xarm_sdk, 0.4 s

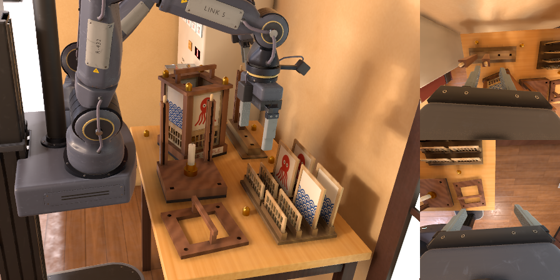R 381 -386 364, 0 0 -100, 0 -100 0, 110. L 652 278 319, 19 -4 -98, -21 -98 0, 44. Base. Camera -10 -1144 756, 32 84 -44, 94 -32 6
right.set_servo_cartesian([380.8, -386.1, 364.4, -179.9, 0.1, 0.0])
right.set_gripper_position(850)
left.set_servo_cartesian([651.6, 277.9, 319.1, 179.9, -11.2, -12.2])
left.set_gripper_position(337)
base.move(0.0, 0.0, 0.0)

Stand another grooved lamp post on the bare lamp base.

right.set_servo_cartesian([380.7, -386.1, 364.4, -180.0, 0.1, 0.0])
left.set_servo_cartesian([666.4, 287.0, 307.8, 180.1, -11.9, -5.1])
base.move(0.0, -0.1, 0.0)
